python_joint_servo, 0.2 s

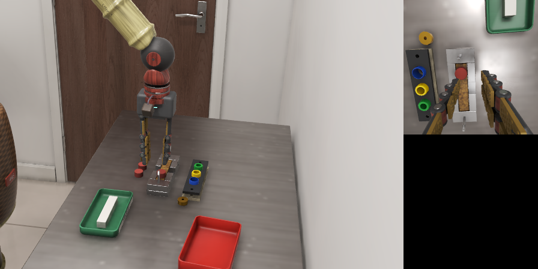R joints 4 21 32 84 0 43 -91, 629 -43 86, 0 0 -100, -100 6 0, 37. Torso joints 243. Camera 821 -1221 747, -6 89 -45, 99 9 5
arm.servo_j([0.073, 0.358, 0.552, 1.470, 0.001, 0.759, -1.587])
arm.gripper.move(0.037)
torso.move(0.243)

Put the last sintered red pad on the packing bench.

arm.servo_j([0.087, 0.395, 0.542, 1.431, -0.001, 0.765, -1.599])
